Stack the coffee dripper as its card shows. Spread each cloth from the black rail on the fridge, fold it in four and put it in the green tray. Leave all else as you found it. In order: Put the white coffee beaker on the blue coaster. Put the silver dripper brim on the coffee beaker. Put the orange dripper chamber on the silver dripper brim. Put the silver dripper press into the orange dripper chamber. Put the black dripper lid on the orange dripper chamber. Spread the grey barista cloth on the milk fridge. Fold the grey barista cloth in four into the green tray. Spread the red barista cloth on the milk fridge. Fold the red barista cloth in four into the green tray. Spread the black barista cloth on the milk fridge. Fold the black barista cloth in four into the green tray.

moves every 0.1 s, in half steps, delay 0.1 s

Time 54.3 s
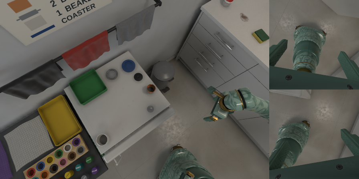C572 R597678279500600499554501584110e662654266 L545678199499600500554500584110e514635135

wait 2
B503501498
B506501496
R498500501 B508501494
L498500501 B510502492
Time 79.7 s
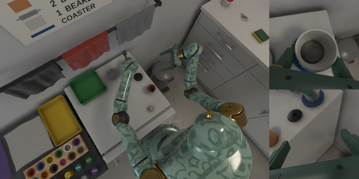C572 R546712366423564500501500600110e598730317 L490726372491582557599500517065e483688269

hold
hold
L500502500500500500523
hold
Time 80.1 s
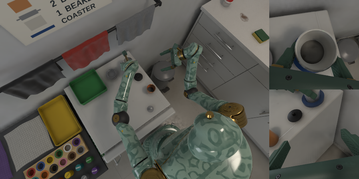C572 R546712366423564500501500600110e598730317 L490726372490582557599500517077e483688269

hold
hold
L501496497
hold
hold
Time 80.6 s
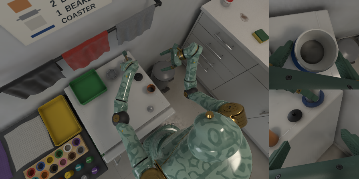C572 R546712366423564500501500600110e598730317 L490726372490582557599500517088e483688269

hold
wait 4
L502488493
L503474486
L503462480
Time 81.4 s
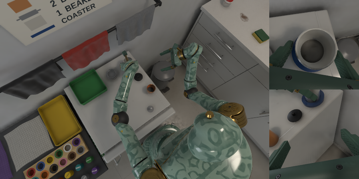C572 R546712366423564500501500600110e598730317 L490722370490582557598500517088e481688269

L503454473
L499448468
L493450464497498499500
L477464461496494499500
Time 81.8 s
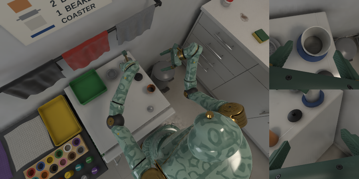C572 R546712366423564500501500600110e598730317 L490713363489582557598500518088e474685265

L460480461496492499500
L447492460497490499500e457494471
L441500460497486497500
L440508462495486498500
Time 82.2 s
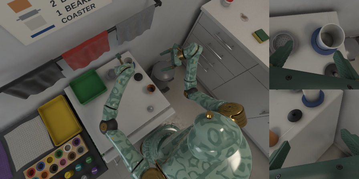C572 R546712366423564500501500600110e598731318 L479711355486583554597500526088e466684259

L444514469496488499497
L449526476496490499500
L456534484497490499500
L462532488498492501500
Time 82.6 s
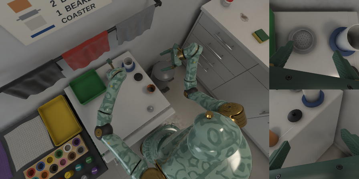C572 R546712366423564500501500600110e598731318 L466717349482585550594500535085e461686253

L469524492498494501500
L478520493500494500500
L485514495500496500500
L492506496
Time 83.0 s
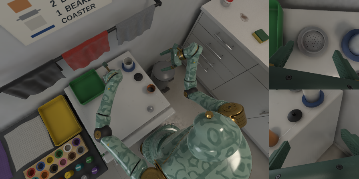C572 R546712366423564500501500600110e598731318 L462721348480585549593500538085e460689251

hold
hold
hold
L499504504500500500497
L498510511
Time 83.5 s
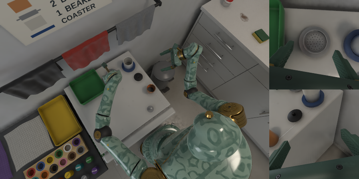C572 R546712366423564500501500600110e598731318 L461722348480585549592500538082e460689252

L497514514
L497516516
L497516514
L498516513
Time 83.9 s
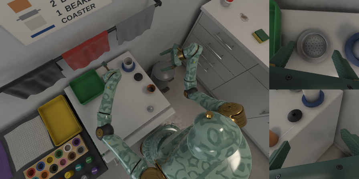C572 R546712366423564500501500600110e598731318 L461725352480585549593500538082e463690254

L498518511
L499518509
L499516504
L498510501
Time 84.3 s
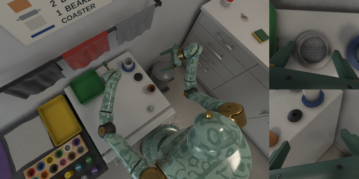C572 R546712366423564500501500600110e598731318 L460730354480585548593500538082e465691256

L500504500
hold
hold
hold
L499498498500498500497
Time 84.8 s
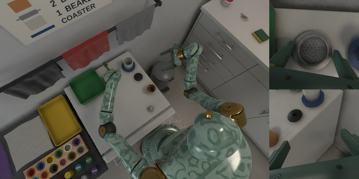C572 R546712366423564500501500600110e598731318 L460730354480585549593500538082e465692256

hold
hold
hold
hold
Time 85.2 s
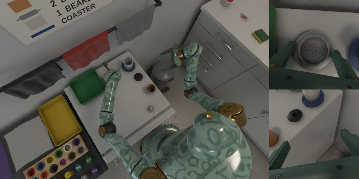C572 R546712366423564500501500600110e598731318 L460730354480585548592500539079e465692256

L500498500500500500497
hold
L502500499502500499497
hold
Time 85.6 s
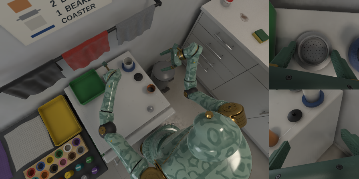C572 R546712366423564500501500600110e598731318 L460730354480585549592500539073e465692256

L499498498500500500497
hold
L502498499500500500497
hold
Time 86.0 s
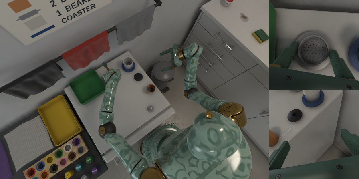C572 R546712366423564500501500600110e598731318 L460730354480585549592500539067e465692256

L499500498500500500497
L499500498
L499500498500500500497
hold
L502500499500500500497
hold
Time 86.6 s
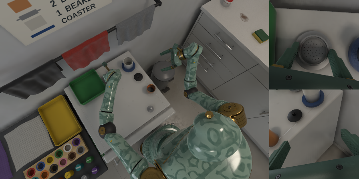C572 R546712366423564500501500600110e598731317 L460730354480585549592500539064e465692256

L502500499500500500497
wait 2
L501488497
L503474497
L502458495
L504446494
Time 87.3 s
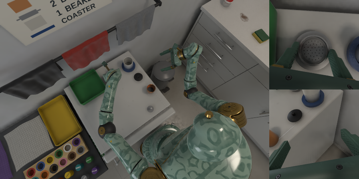C572 R546712366423564500501500600110e598731318 L460727354480585549592500539064e464690255

L510442498500504500500
L518442502500506500500
L527444509501508502500
L533448516501510502500
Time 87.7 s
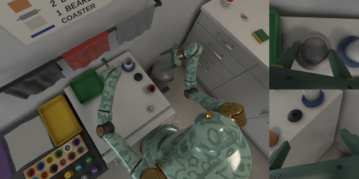C572 R546712366423564500501500600110e598731318 L463714354481585550593500536064e465684257

L537456519498510501500
L540460522500510500500
L546474526500512500500
L549488529500512500500
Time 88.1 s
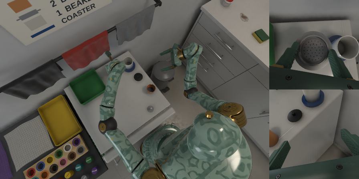C572 R546712366423564500501500600110e598731318 L472705359485585551596500528064e470679263

L552496532500510500500
L552498532500508500500
L550502531503508501500
L546504528503508501500
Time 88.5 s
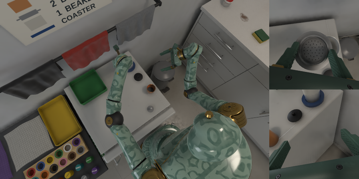C572 R546712366423564500501500600110e598731318 L483705366489585551598500521064e479677270

L538508522500506500500
L527510516500504500500
L513514508
L503516501
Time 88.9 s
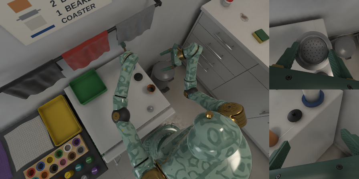C572 R546712366423564500501500600110e598731318 L490707371491585552599501517064e485677273

L499510498
hold
hold
L502502499
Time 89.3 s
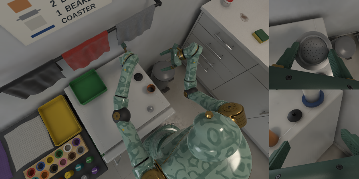C572 R546712366423564500501500600110e598731318 L490709371491585552599501517064e484678272

L500504500502502499500
L500506500
L500506500
L502506499
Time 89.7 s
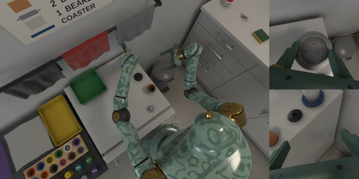C572 R546712366423564500501500600110e598731318 L490711371491585553599500516064e484679272

L502508499e497496499
L499508498e496496499
L499504498e500502500
Le500504500
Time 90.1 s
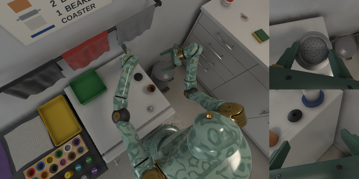C572 R546712366423564500501500600110e598730317 L490713371491585553599500516064e484680272

hold
L499500498
hold
hold
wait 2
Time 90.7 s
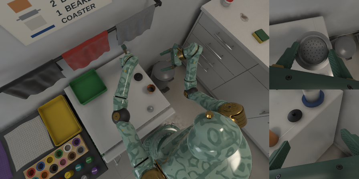C572 R546712366423564500501500600110e598731317 L490713371492584553599500516064e484680272

hold
hold
L499502498500500500516
hold
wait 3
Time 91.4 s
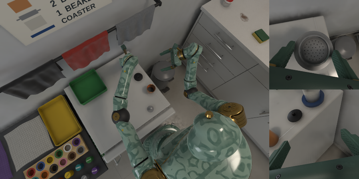C572 R546712366423564500501500600110e598731317 L490713371492585553599500516080e483680272

hold
hold
hold
L502496499
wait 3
R501496491499502498500 L500488494
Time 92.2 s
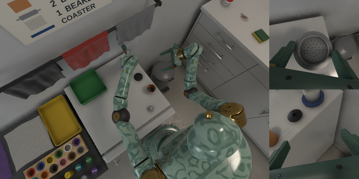C572 R546712366423564500501500600110e598731317 L490713371492585553599500516080e484680272

R500494483501506496500 L501476485
R499492475501508496500 L499464475
R498490467500510494496 L497456467500502500500
R498488458498514490500 L489456459504508499500
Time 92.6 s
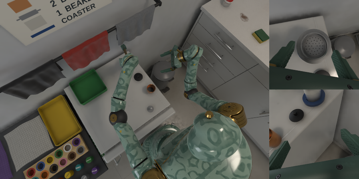C572 R546711361426567505507500600106e599732316 L490706366492584553599500515080e478678269

R497486452498514490500 L481464454508514499500
R497486450498516488500 L473476450510520498500
R497486450498516488495 L469486450512526498500
R497486450498514490500 L466492448513528500500
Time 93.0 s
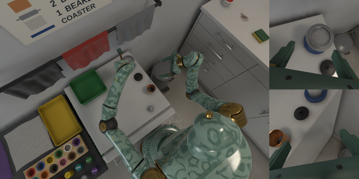C572 R545708350434574513520500598101e604732318 L484700356501580560600499501080e465682258

R495486451497514491497 L464494449515528499500
R493490451496512489500 L465494451514528497500
R489496451496510489496 L463492452514528497500
R484504450497508491500 L461492452514528497500
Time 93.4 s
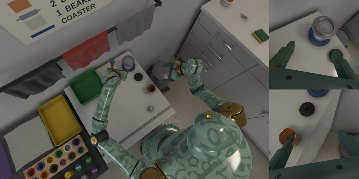C572 R543707339442579518530500595094e610727325 L477699345515573567598499479080e455689244

R480508450496508489496 L462494454514526497500
R478510451496506489500 L462496461513526495500
R479514454495504491497 L464496464512526493500
R481514460495504491500 L465498468512522493500
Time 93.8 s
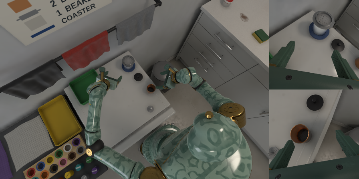C572 R539710328450584519535500594087e609721330 L468698335531565569592499460080e450694232

R483510464497504492500 L469498473511518494500
R485508469497502492500 L475496477509516495500
R487506475496502495497 L481498482508514497500
R491504482497502497500 L486500486504510499500
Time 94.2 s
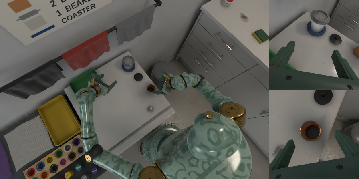C572 R535712322456588519538499592084e605717333 L462697330542559569586500448080e449696227

R495504487 L490498489504508499500
R497502492499500498500
L499498498
hold
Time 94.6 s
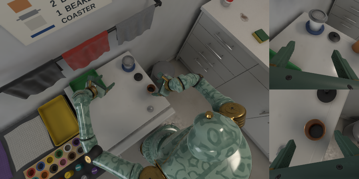C572 R534713320457588519539499592084e603716334 L461697329545557568584500445080e449696227

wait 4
R501498497
hold
hold
hold
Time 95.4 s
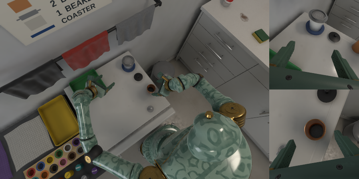C572 R534712320457588518539499592084e603715334 L461697329545557568584500445080e449696227

R499508503
R495516504500500500497
R491526505
R488534507e506532475
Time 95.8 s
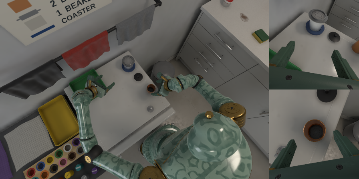C572 R533716321457588518538500592081e604719331 L461697329545557568584500445080e449696227

R486538507e504534471
R487538505e500540466
R489534506
R491528505500500500497
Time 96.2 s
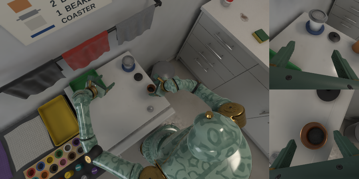C572 R530724322457588518538500592081e604727324 L461697329545557568584500445080e449696227

R493520505
R494514502
R497508499
hold
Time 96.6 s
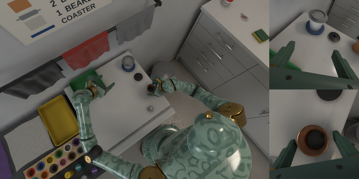C572 R529728323457588518538500592078e604730320 L461697329545557568584500445080e449696227

hold
R500498500
hold
hold
hold
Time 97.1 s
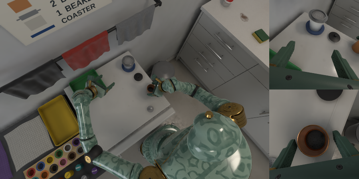C572 R529728323457588518538500592078e604730320 L461697329545557568584500445080e449696227

R502500499500500500497
hold
R502498499500500500497
hold
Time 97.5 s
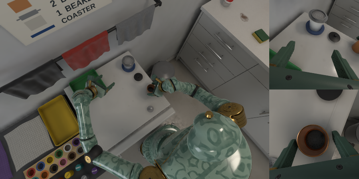C572 R529728323457588518538500592072e604730320 L461697329545557568584500445080e449696227

R499498498500498500497
R499500498
R500500500501500502497
hold
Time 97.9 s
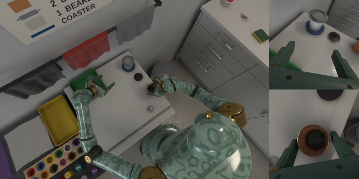C572 R529728323456588518538500593066e604730320 L461697329545557568584500445080e449696227

R502498499500500500497
hold
R500498500500500500497
hold
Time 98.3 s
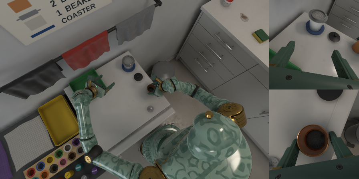C572 R529728323456588518538500593060e604730320 L461697329545557568584500445080e449696227

R502500499500500500497
R501500497
R499500498500500500497
hold
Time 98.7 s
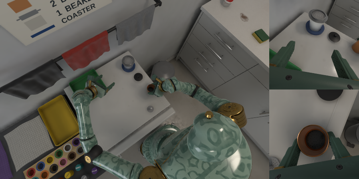C572 R529728323456588518538500593057e604730320 L461697329545557568584500445080e449696227

R500500500500500500497
hold
R502500499500500500497
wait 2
R500488500
R498472501
R499456503
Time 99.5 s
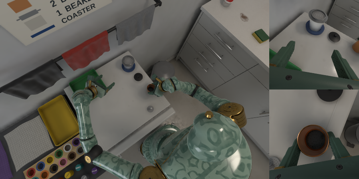C572 R528725323456588518538500593057e603728322 L461697329545557568584500445080e449696227

R498444505
R490442514500502500500
R479444525500504500500
R469456537498504501500e471458521
